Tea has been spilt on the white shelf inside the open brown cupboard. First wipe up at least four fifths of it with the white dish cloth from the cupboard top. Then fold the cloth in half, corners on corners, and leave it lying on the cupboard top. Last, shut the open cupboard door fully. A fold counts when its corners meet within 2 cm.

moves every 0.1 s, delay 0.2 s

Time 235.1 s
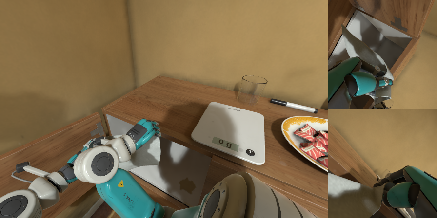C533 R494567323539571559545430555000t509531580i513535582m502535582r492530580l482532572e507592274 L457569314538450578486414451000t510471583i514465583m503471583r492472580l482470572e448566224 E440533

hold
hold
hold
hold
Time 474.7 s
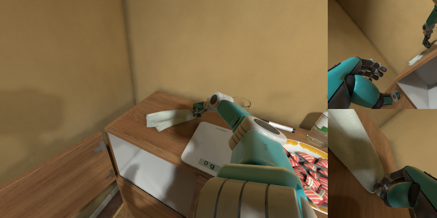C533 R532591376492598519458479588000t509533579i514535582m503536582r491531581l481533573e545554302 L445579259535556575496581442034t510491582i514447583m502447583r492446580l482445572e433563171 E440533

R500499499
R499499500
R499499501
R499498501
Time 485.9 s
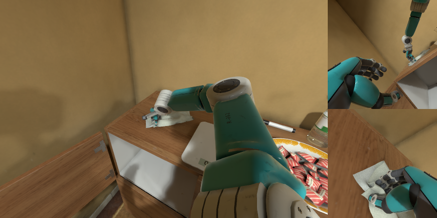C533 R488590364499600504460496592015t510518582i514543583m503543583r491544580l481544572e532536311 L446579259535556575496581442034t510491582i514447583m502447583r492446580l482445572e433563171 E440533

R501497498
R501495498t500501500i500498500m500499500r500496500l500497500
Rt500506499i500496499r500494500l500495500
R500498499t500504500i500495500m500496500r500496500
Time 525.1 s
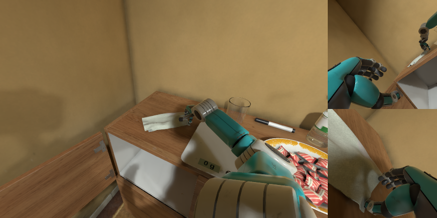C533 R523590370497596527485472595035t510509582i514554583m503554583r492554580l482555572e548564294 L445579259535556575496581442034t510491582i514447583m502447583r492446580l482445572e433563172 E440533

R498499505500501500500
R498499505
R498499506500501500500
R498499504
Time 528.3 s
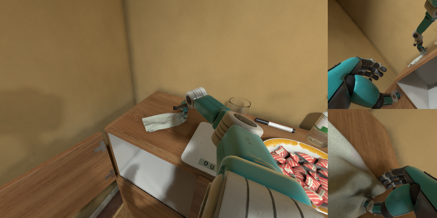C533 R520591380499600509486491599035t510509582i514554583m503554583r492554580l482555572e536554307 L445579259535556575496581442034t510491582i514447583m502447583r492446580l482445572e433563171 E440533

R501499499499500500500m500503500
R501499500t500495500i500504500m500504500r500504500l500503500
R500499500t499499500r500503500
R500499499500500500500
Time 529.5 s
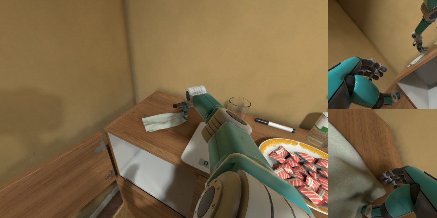C533 R520591381500600504486496599047t510502582i514559583m503559583r492560580l482560572e532553309 L446579259535556575496581442034t510491582i514447583m502447583r492446580l482445572e433563171 E440533

hold
hold
R501498497506499501500
R501497495512499502500e522507490
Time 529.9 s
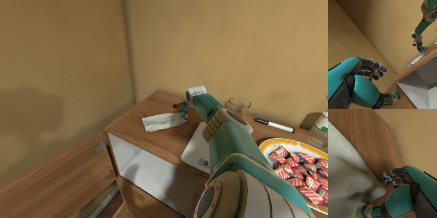C533 R520591380500600504486496599047t510502582i514559583m503559583r492560580l482560572e532553309 L446579259535556575496581442034t510491582i514447583m502447583r492446580l482445572e433563171 E440533

R501496494514498502500
R501496495514498502500
R501496495515498502500
R501496495515498503500
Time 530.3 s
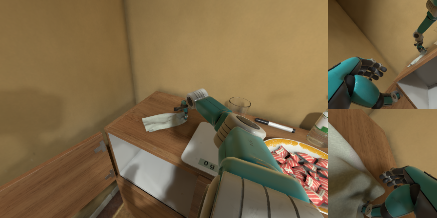C533 R520590380498598517484483597047t510503582i514559583m503559583r492560580l482560572e539555305 L446579259535556575496581442034t510491582i514447583m502447583r492446580l482445572e433563171 E440533

R501496496515498503500
R501497496514499502500t500503500i500498500m500498500r500497500l500498500
R501498496509499501500i500501500m500499500r500494500l500495500
R501499496504499501500t500505500i500497500m500496500r500495500l500496500
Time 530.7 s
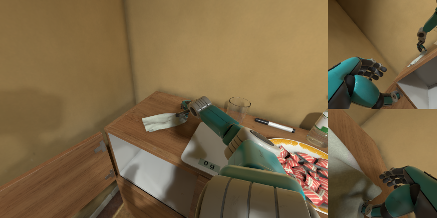C533 R520589379494592538482462591047t510502582i514559583m503559583r492560580l482560572e544561300 L446579259535556575496581442034t510491582i514447583m502447583r492446580l482445572e433563172 E440533

R501500496502499500500t500503500i500497500
R501500495501499500500t500505500m500495500r500497500l500498500
R501500495501498500500i500497500m500496500
R501500496t500505500i500496500m500495500r500496500l500496500
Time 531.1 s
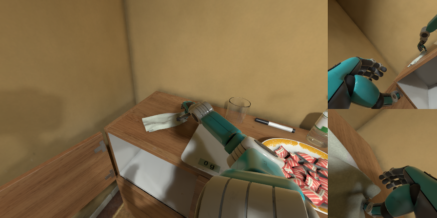C533 R520589378492589546481454587040t510507582i514557583m503556583r492555580l482556572e545565297 L445579259535556575496581442034t510491582i514447583m502447583r492446580l482445572e433563172 E440533

R501501496501499501500
R501500496i500496500
R500500498495499499500i500499500r500495500l500495500
R500500500489499497500t500502500m500499500r500495500l500495500
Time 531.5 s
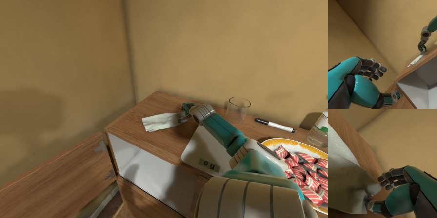C533 R520589377491588547480452586030t510511582i514552583m503550583r492551580l482552572e546565295 L445579259535556575496581442034t510491582i514447583m502447583r492446580l482445572e433563171 E440533

R500501501486500497500r500495500l500495500
R499501501486500497500i500499500m500499500
R499500501486500497500r500501500l500500501
R500500501486500497500t500499500r500503500l500503500
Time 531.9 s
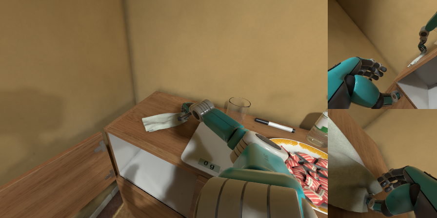C533 R520590377493593535478464591027t510513582i514551583m503549583r492546580l482547572e546560299 L445579259535556575496581442034t510491582i514447583m502447583r492446580l482445572e433563172 E440533

R500501500485500497500t500498500m500501500r500505500l500505500
R500500500486500497500
R501499500492500498500
Rt500498500
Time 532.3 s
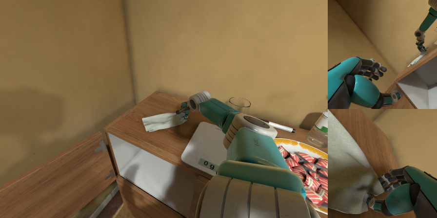C533 R519591378497599514477486596026t510514582i513550583m503549583r492548580l481549572e541553305 L445579259535556575496581442034t510491582i514447583m502447583r492446580l482445572e433563171 E440533

Rt500499500
R501498497
hold
hold
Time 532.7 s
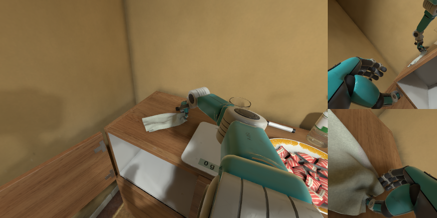C533 R520591378499600507477493597028t510512582i513550583m503550583r492550580l481551572e538551307 L446579259535556575496581442034t510491582i514447583m502447583r492446580l482445572e433563171 E440533

R501499498t500499500i500501500m500501500r500502500l500502500
R501499499499500500500t500498500i500502500m500503500r500503500l500503500
R500499499
R500499499499500500500t500496500i500503500m500504500r500504500l501503500
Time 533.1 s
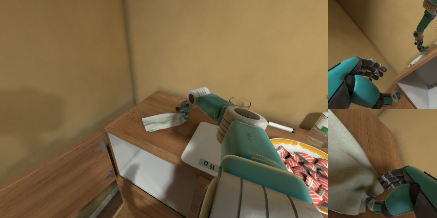C533 R520591378499600507477493597029t510512582i513550583m503550583r492550580l481551572e538551307 L445579259535556575496581442034t510491582i514447583m502447583r492446580l482445572e433563171 E440533

R500500499
R500499500t500496500i500504500m500504500r500504500l500504500
R500499500499500499500t500497500
Rt500496500i500505500m500504500r500504500l500504500
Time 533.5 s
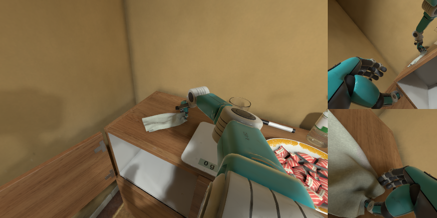C533 R520591379499600505477495597036t510508582i514553583m503554583r492554580l482555572e536551308 L446579259535556575496581442034t510491582i514447583m502447583r492446580l482445572e433563171 E440533

R500499500
R500499500t500495500i500504500m500504500r500504500l500503499
R500499500
R500499500499500500500
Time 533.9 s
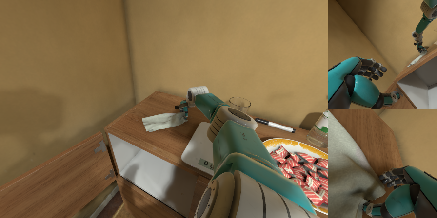C533 R520591380500600504477496597044t510504582i514558583m503558583r492559580l482560572e534552309 L446579259535556575496581442034t510491582i514447583m502447583r492446580l482445572e433563171 E440533

R500499499
hold
hold
hold
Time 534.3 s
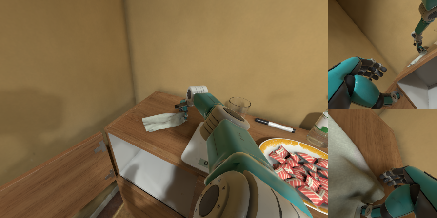C533 R519591381500600503477497597050t509501582i514560583m503561583r492561580l482562571e530552310 L445579259535556575496581442034t510491582i514447583m502447583r492446580l482445572e433563171 E440533

R503495496503500501500
R504491495504500501500
R505489494505499501500
R502489494505498501500t500502500i500502500r500497500l500498501e517488496
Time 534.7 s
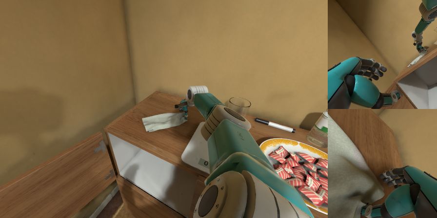C533 R520591381499600505477495597050t510501582i514560583m503561583r492561580l482562571e533552309 L446579259535556575496581442034t510491582i514447583m502447583r492446580l482445572e433563171 E440533

R501491492504497501500t500501500i500500499r500499500l500501500
R503491491503496501500i500501500l500499500e514497493
R509490489504494501500t500502500m500499500e516507490
R514490487504492502500t500501500i500499500m500500499r500499500e517513486
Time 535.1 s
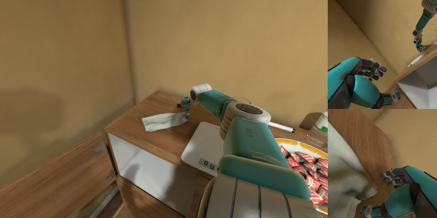C533 R520587379498599511474489596050t510502582i514561583m503561583r492559580l482561571e540548307 L445579259535556575496581442034t510491582i514447583m502447583r492446580l482445572e433563171 E440533

R517491486504491502500t500502500m500499500
R518492486503490501500t500502500i500497500m500497500r500498500l500501500
R518492486503490501500t500503500i500501500m500499500
R517492485504490502500t500503500i500501500m500499500r500498500l500499500
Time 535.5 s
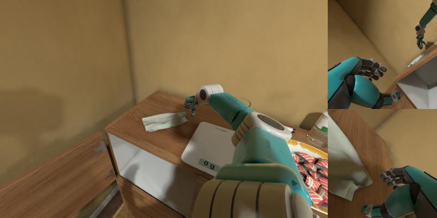C533 R525583375494598516464483592048t510503582i514560583m503560582r492559580l482558572e547552301 L446579259535556575496581442034t510491582i514447583m502447583r492446580l482445572e433563171 E440533

R517492485504489502500i500499500r500498500
R517493486503490501500m500499500
R511496491502494500500i500496500m500497500
Rt500502500i500501500m500499500
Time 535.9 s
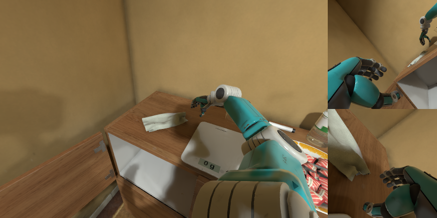C533 R532580369489597520451477584044t510506582i514560583m503559582r492557580l482557572e551557296 L445579259535556575496581442034t510491582i514447583m502447583r492446580l482445572e433563171 E440533

Rt500499500i500498500m500498500
Rt500499500i500498500
Rt500499500
hold
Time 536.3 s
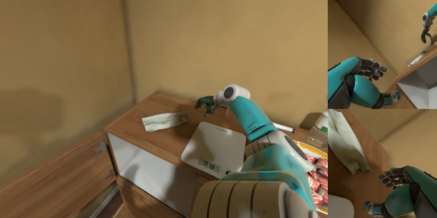C533 R535579367488597521446476581041t510507582i514558583m503557582r492556580l482557572e552558294 L445579259535556575496581442034t510491582i514447583m502447583r492446580l482445572e433563172 E440533

R500499499
R499499500
hold
hold
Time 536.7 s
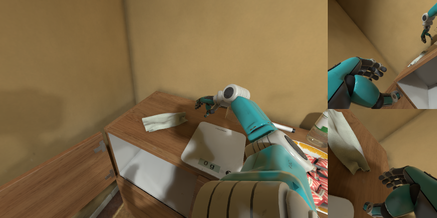C533 R535579367488597521446476581040t510506582i514556583m503556583r492556580l482557572e552558295 L445579259535556575496581442034t510491582i514447583m502447583r492446580l482445572e433563172 E440533

hold
R497500501499502500500t500502500r500497500l500498500
R493501505498503499500r500495500l500495500
R491501506498503499500t500505500i500496500m500495500
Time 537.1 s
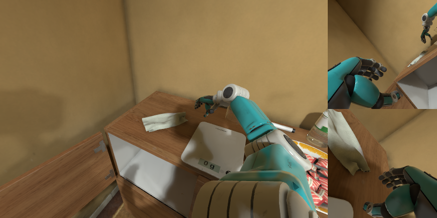C533 R534579368488597521446476581040t510506582i514556583m503556583r492556580l482557572e552557295 L445579259535556575496581442034t510491582i514447583m502447583r492446580l482445572e433563171 E440533

R491501506498504499500t500505500r500495500l500496500
R491502506498504499500t500505500i500495500m500495500r500496500l500497500
R491502506498504499500t500504500i500495500m500495500r500495500l500496500
R491501505498504499500t500504500i500494500m500495500r500496500l500496500
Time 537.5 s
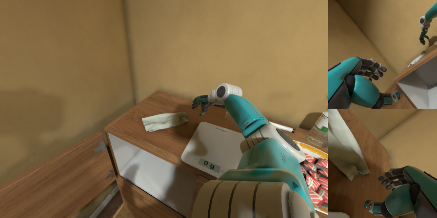C533 R531580371490598518450479584033t510510582i514553583m503552583r492551580l482552572e550556298 L445579259535556575496581442034t510491582i514447583m502447583r492446580l482445572e433563171 E440533

R491501505498503499500t500504500i500494500m500495500r500495500l500496500
R491502506498503499500t500504500i500495500m500496500r500497500l500497500
R491503506498503499500t500504500i500496500m500496500r500497500l500497500
R492504505498503499500t500501500m500499500
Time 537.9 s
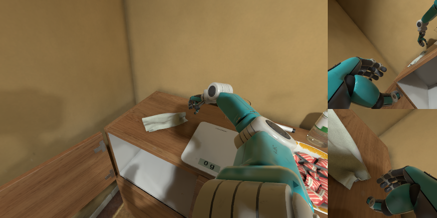C533 R527582374493599516455483587022t510515582i513547583m503546583r492546580l482547572e547553301 L445579259535556575496581442034t510491582i514447583m502447583r492446580l482445572e433563171 E440533

R492505505498503499500t500501500
R491506504497502499500t500501500i500499500m500499500
R494505504497502499500i500499500m500499500
R498504502t500502500
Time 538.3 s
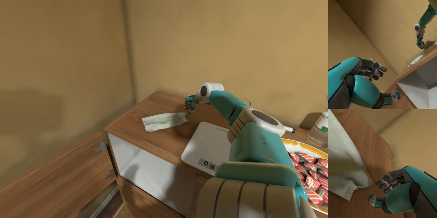C533 R523584377495599512458487590016t510517582i513543583m503544583r492543580l482545572e543550305 L445579259535556575496581442034t510491582i514447583m502447583r492446580l482445572e433563171 E440533

R500505499e495494504
R499506497e498497501
R499505497500501500500e498501501
R498505496
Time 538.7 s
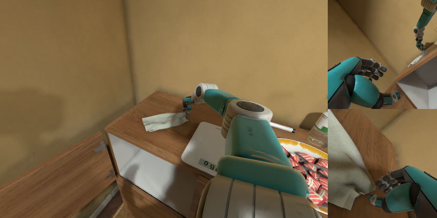C533 R522587379496599510460489591013t510519582i513542583m503543583r492543580l482545572e540546307 L446579259535556575496581442034t510491582i514447583m502447583r492446580l482445572e433563171 E440533

R498504496500500500500i500501500
R499504497
R499503498
R499503497
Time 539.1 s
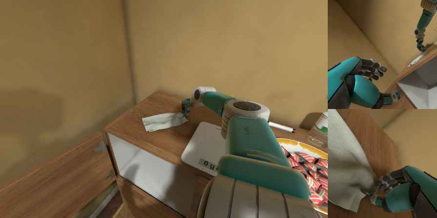C533 R521589378496599510461490591013t510520582i513542583m503543583r492543580l482545572e539547307 L446579259535556575496581442034t510491582i514447583m502447583r492446580l482445572e433563171 E440533

R499502497t500498500i500502500m500502500r500502500l500502500
R500501498500501500500
R500499500499503499500t500496500i500504500m500503500r500504500l500503500
R500499500499504499500t500496500
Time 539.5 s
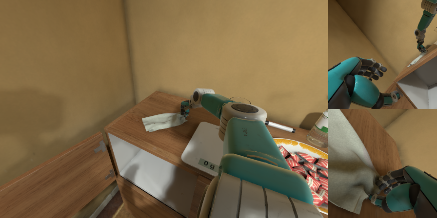C533 R520591378496599510461490591014t510519582i513543583m503543583r492543580l482545572e538548308 L446579259535556575496581442034t510491582i514447583m502447583r492446580l482445572e433563171 E440533

R500499500499504500500t500494500i500504500m500504500r500504500l500504500
R500499500499503500500t500496500
R500499500499503500500t500495500i500504500m500504500r500504500l500504500
R501499500499504500500t500496500m500503500
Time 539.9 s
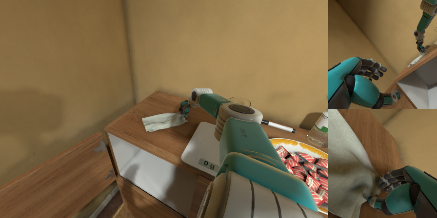C533 R520591379498600508465491593022t510515582i513547583m503546583r492547580l482548572e536549308 L446579259535556575496581442034t510491582i514447583m502447583r492446580l482445572e433563171 E440533

R501499500499504500500t500498500
hold
hold
hold
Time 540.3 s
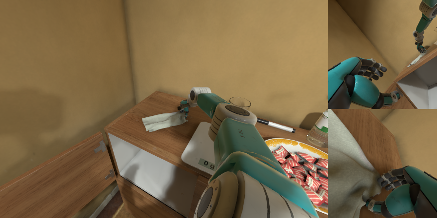C533 R520591380498600507470493595030t509510582i514550583m503551583r492551580l482552572e534550309 L446579259535556575496581442034t510491582i514447583m502447583r492446580l482445572e433563171 E440533

hold
hold
R501498497
hold
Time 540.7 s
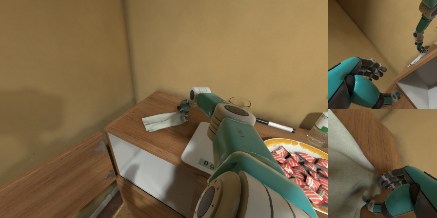C533 R520591380498600506470493595031t509510582i514551583m503551583r492551580l482552572e533550309 L446579259535556575496581442034t510491582i514447583m502447583r492446580l482445572e433563171 E440533

hold
hold
Ri500501500m500501500r500501500l500502500
R501499497500501500500t500498500i500502500m500502500r500502500l500503500
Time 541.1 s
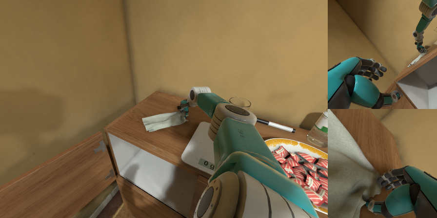C533 R520591380498600506470493595031t509510582i514551583m503551583r492551580l482552572e534550309 L446579259535556575496581442034t510491582i514447583m502447583r492446580l482445572e433563171 E440533

R501499497500502499500t500496500i500504500m500504500r500504500l500504500
R501499498500502499500r500504500
R500499498500502500500t500495500i500505500m500505500r500505500l500503500
R500500498499503500500l500501500
